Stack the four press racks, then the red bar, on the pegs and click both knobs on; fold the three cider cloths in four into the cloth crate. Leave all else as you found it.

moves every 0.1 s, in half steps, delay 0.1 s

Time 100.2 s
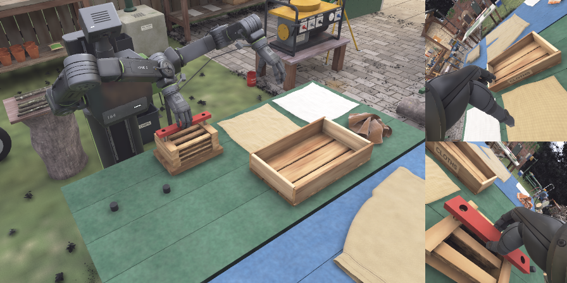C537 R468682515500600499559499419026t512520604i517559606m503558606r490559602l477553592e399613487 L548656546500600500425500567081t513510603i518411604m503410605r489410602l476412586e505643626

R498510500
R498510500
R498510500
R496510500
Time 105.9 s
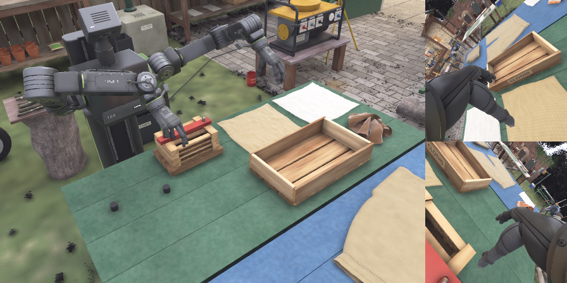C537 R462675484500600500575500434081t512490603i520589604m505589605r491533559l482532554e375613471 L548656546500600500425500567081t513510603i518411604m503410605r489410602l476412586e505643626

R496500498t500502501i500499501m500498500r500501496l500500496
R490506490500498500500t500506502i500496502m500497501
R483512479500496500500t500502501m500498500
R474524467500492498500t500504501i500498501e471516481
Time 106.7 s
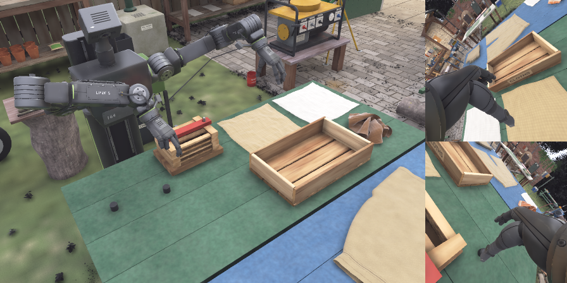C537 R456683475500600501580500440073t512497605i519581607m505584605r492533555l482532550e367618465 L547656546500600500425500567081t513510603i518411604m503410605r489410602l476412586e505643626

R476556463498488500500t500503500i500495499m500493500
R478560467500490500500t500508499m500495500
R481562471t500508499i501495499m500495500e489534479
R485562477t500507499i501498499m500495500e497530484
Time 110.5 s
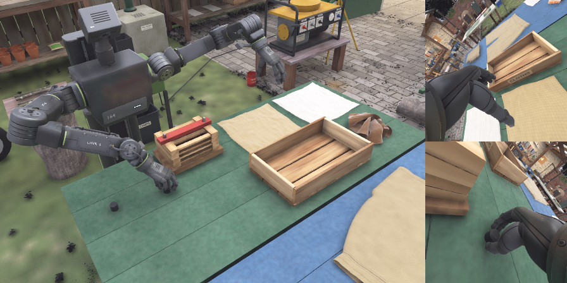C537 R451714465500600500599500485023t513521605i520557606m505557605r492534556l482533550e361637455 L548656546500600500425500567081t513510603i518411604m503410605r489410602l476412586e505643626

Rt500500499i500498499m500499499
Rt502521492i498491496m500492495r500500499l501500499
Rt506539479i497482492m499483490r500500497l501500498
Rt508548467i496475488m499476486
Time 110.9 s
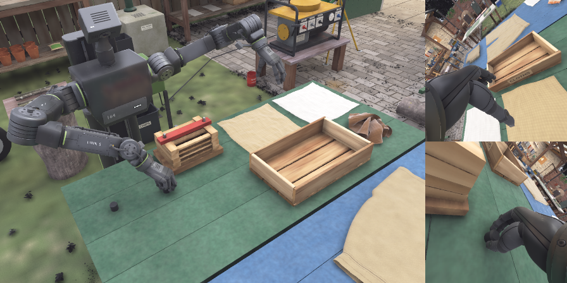C537 R451714465500600500599500485018t512523604i520554605m505555605r492534555l482533550e361637455 L548656546500600500425500567081t513510603i518411604m503410605r489410602l476412586e505643626

Rt508545469i496475488l500500498
Rt507542472r500500498l500500498
Rt505536480i496478491m500479490r500500498
Rt503533483i497480492m500481491r500500498l501500498
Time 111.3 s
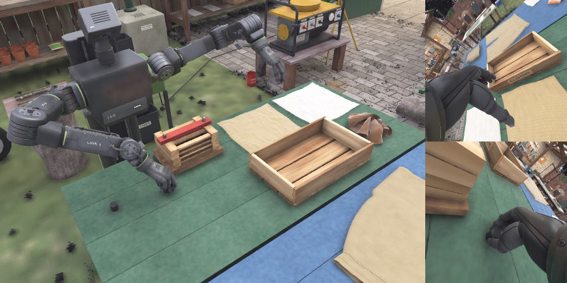C537 R451714465500600500599500485016t514526603i520554605m504555605r492534552l482533547e361637455 L548656546500600500425500567081t513510603i518411604m503410605r489410602l476412586e505643626

Rr500500498
Ri492487494m500479489r500500498l500500498
hold
Ri496486494m505479489r500500498l500500498
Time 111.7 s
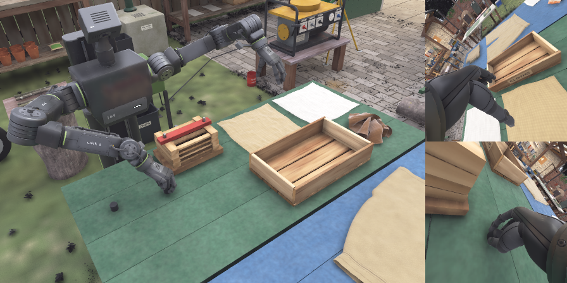C537 R451714465500600500599500485013t513528603i521550604m501556605r492534550l482533545e361637455 L548656546500600500425500567081t513510603i518411604m503410605r489410602l476412586e505643626

hold
Rt506530484m500475487r500501498l500501499
hold
Rt510530485i496491496m497473486
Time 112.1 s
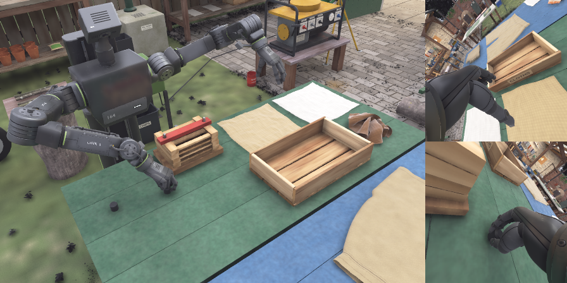C537 R451714465500600500599500485011t508529602i521546603m505559606r492534548l482534543e361637455 L548656546500600500425500567081t513510603i518411604m503410605r489410602l476412586e505643626

hold
R498494502
R498486502
R498472502e490500500
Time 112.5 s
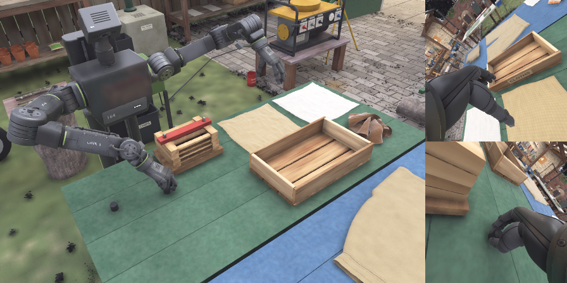C537 R451714465500600500599500485011t511529603i520546604m506558606r492535548l482534543e361637455 L548656546500600500425500567081t513510603i518411604m503410605r489410602l476412586e505643626

R498458500e484498499
R498444502
R498434502
R504422508
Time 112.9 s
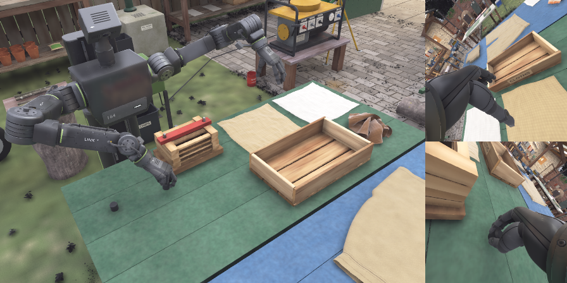C537 R451706465500600500599500485011t511529603i520546604m506558606r492535548l482534543e358635456 L548656546500600500425500567081t513510603i518411604m503410605r489410602l476412586e505643626

R511408515
R519400521e509452520
R527396527t508530485m498473485r499501499l500501499
R530402533
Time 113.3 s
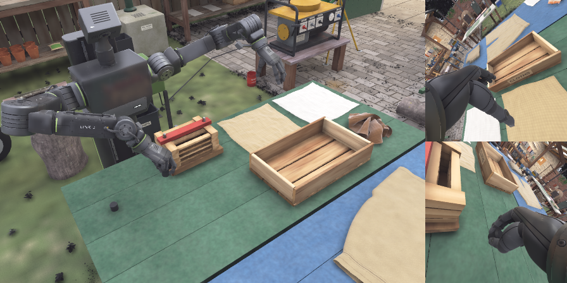C537 R453691468500600500599500485011t511529603i520546604m506558606r492535548l482534543e359627459 L548656546500600500425500567081t513510603i518411604m503410605r489410602l476412586e505643626

R534418540
R534440542
R536460548
R539472556e549474524
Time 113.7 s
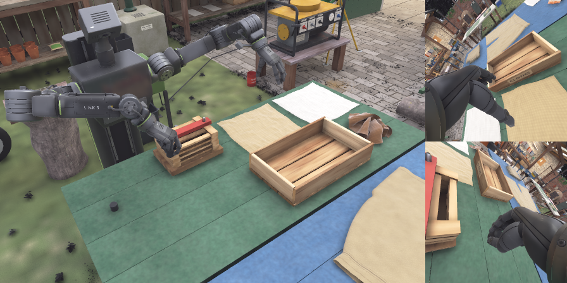C537 R460678474500600500599500485011t515529603i520547604m504557606r491536547l481535542e364622462 L548656546500600500425500567081t513510603i518411604m503410605r489410602l476412586e505643626

R541480566e555472529
R544484578e560472533
R544486586e564474537
R546488592t503529484r500501500e566474543
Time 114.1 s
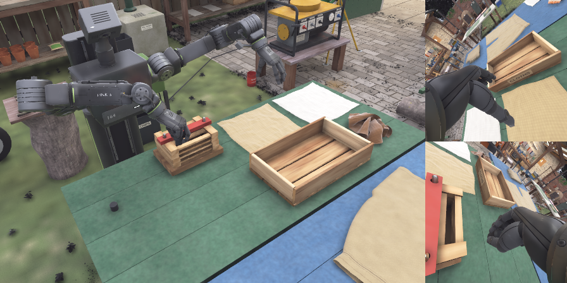C537 R467674486500600500599500485011t515529603i520547604m504556606r491536547l481535542e374617468 L548656546500600500425500567081t513510603i518411604m503410605r489410602l476412586e505643626

R543490596
R543490600
R541492600t502529485m500475485
R539496598e563486555
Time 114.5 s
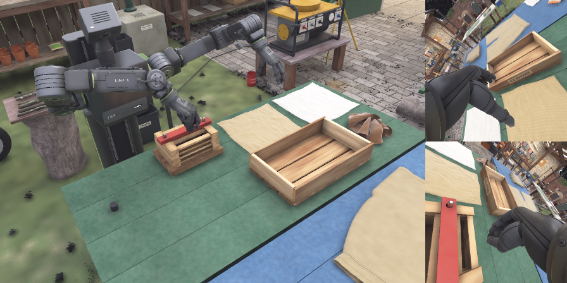C537 R476672503500600500599500485011t515529603i520547604m504556606r491536547l482535542e386613477 L548656546500600500425500567081t513510603i518411604m503410605r489410602l476412586e505643626

R536500594e559488557
R530506586t502529485e556496549
R522512575e551512532
R517516563e543522520
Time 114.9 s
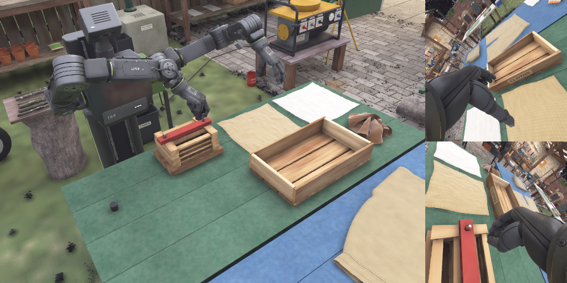C537 R482673519499600500599501485011t514529603i520547604m504557606r491536547l482535542e396612485 L548656546500600500425500567081t513510603i518411604m503410605r489410602l476412586e505643626

R512516547e535524512
R506512532e526518507
hold
hold
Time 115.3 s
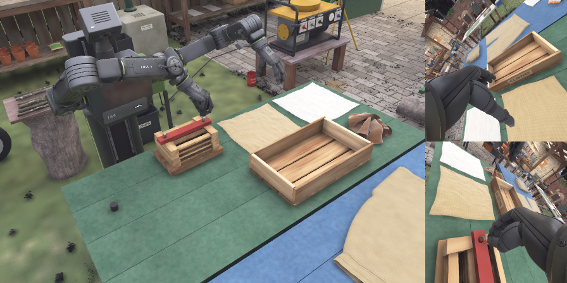C537 R485676527500600500599500485011t514529603i520547604m504557606r491536547l482535542e401615487 L548656546500600500425500567081t513510603i518411604m503410605r489410602l476412586e505643626

Rt501529485i497491496m500474484
hold
hold
R496502504496500498500e504504502
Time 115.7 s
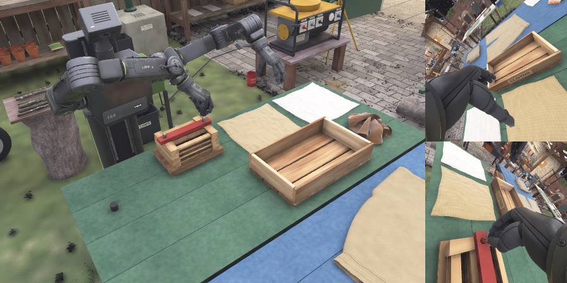C537 R485676527500600500599500485011t513528603i519547604m503557605r491536547l482535542e401615487 L548656546500600500425500567081t513510603i518411604m503410605r489410602l476412586e505643626

R496504510492500496500e508506504
R493508512488498493500e510506504
R496508510488500493500e510508504
R496510506490500496500e510512500
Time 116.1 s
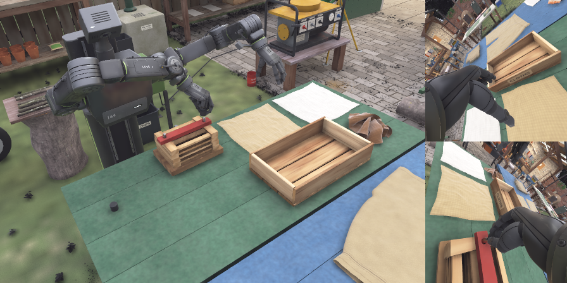C537 R484677528502600495599497486011t513528603i519547604m503557605r491536547l482535542e402615487 L548656546500600500425500567081t513510603i518411604m503410605r489410602l476412586e505643626

R496510504t501529485e510516496
R496508502e508514494
hold
hold
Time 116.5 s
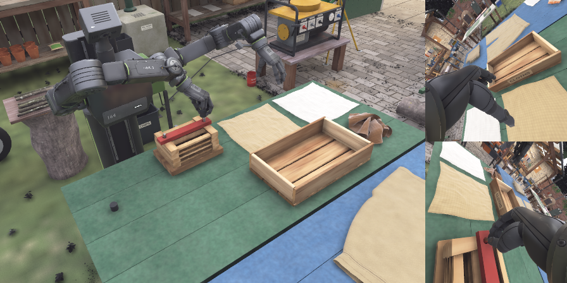C537 R484679529504600492599495486011t512528603i519547604m503557605r491536547l482535542e403618487 L548656546500600500425500567081t513510603i518411604m503410605r489410602l476412586e505643626

hold
hold
R498500500
R498502500e506516492
R498504500t501529486i498492497e509522488
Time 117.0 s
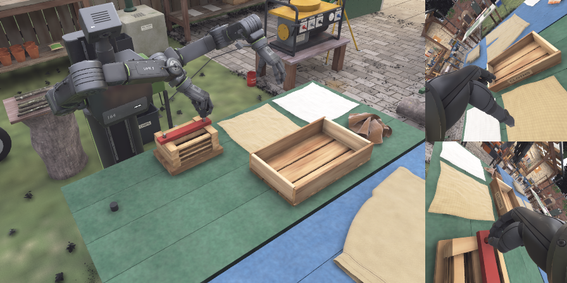C537 R484679529504600492599495486011t512528603i519547604m503557605r491536547l482535542e403618486 L548656546500600500425500567081t513510603i518411604m503410605r489410602l476412586e505643626

R498504500e509526486
R496506502e509524488
R496504502e508524490
R496504502t504530485i499494498e506522490
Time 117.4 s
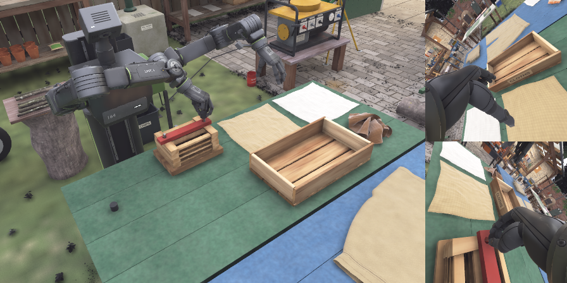C537 R484680529504600492599495486011t510527603i519546604m503557605r491536547l482535542e404622484 L548656546500600500425500567081t513510603i518411604m503410605r489410602l476412586e505643626

R498504500e506524490
R498504500e506524490
R498504500e506524490
R496506500e506524490
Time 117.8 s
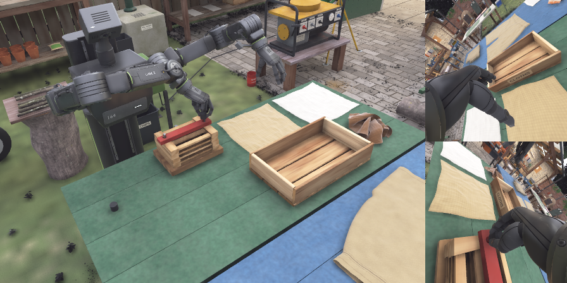C537 R484681529504600492599495486011t509527603i519546604m503557605r491536547l482535542e405626482 L548656546500600500425500567081t513510603i518411604m503410605r489410602l476412586e505643626

Re506524490
R496506500t506533483i499494497m500473483
R496506500t507536479i498491496m500471481
R496508498t509540474i498489494m499469479
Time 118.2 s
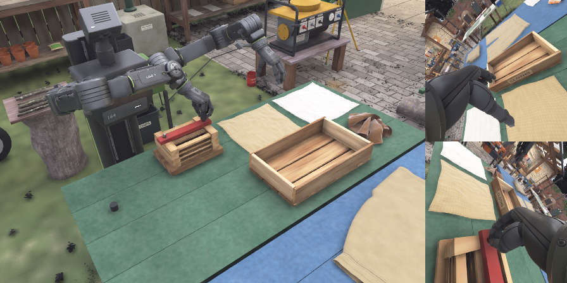C537 R484682529504600492599495486011t509528603i519545604m504557605r491536547l482535542e406629481 L548656546500600500425500567081t513510603i518411604m503410605r489410602l476412586e505643626

R496506500t509541472i498488494m498468478
R496506498t510543471i497485493m498465477
R498504500t509541474i497488495m497466478
R498504500t507535481i497493498m497469481
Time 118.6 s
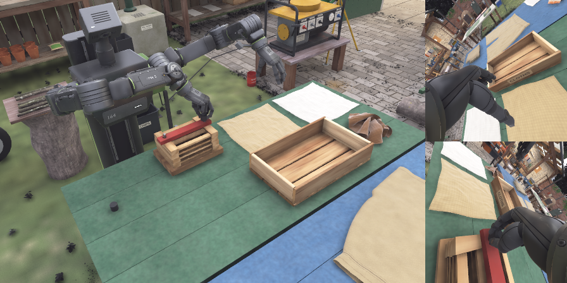C537 R484683529504600492599495486009t510528603i521542603m506558605r491536547l482535542e406630481 L548656546500600500425500567081t513510603i518411604m503410605r489410602l476412586e505643626

R498504502t506532484i497497499m497470483
R496504500t507532483
R496504500t508533483
Rt509535480i498495497m497469481
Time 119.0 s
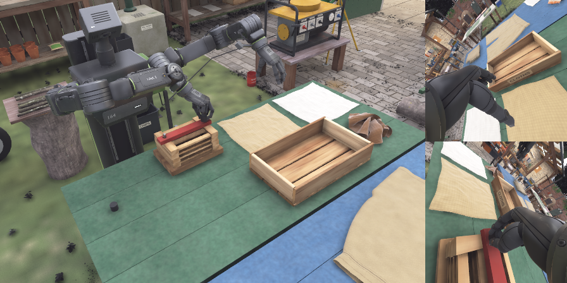C537 R484684529504600492599495486010t509528603i519543604m506558605r491536547l482535542e406630481 L548656546500600500425500567081t513510603i518411604m503410605r489410602l476412586e505643626

Rt511539477i498492496m497467479
Rt512542472i498490495m497466477
Rt512543470i497488494m497465476
hold
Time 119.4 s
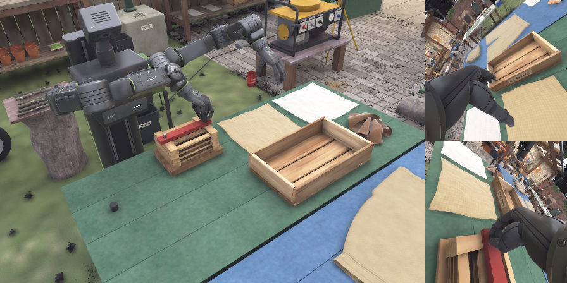C537 R484684529504600492599495486009t511529603i520544603m505558605r491536547l482535542e406630481 L547656546500600500425500567081t513510603i518411604m503410605r489410602l476412586e505643626

Ri497487493m498464475
R496502496i499482489m498468481
R492500498t505527478i500476487m499486494
R492500502t503521484i499476488m500501506
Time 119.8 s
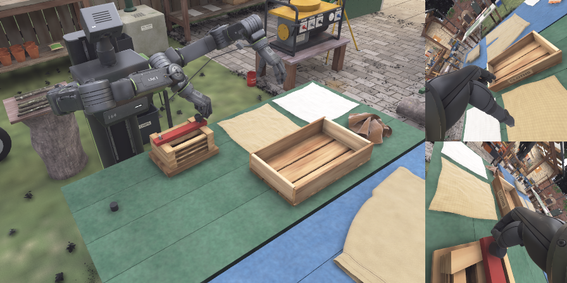C537 R485684529504600492599495486000t515546597i518549605m504531590r491536547l482535542e406630481 L548656546500600500425500567081t513510603i518411604m503410605r489410602l476412586e505643626

Rt497482507i501499500m502519516r500499502l501499502
Rt497485507m502522516r500498506l501498505
Rm502522512
R498498500500500498500m500509504l500499504
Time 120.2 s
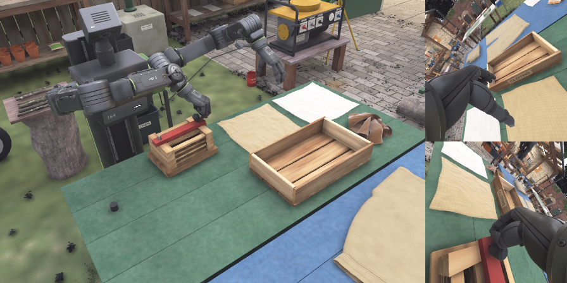C537 R484685529503600492599495486000t514536602i520548605m506546605r491535550l482534545e407630481 L548656546500600500425500567081t513510603i518411604m503410605r489410602l476412586e505643626

R498498502t499497501m500499499
Rt499497501r500500502
Rl500500501
Rl500500501
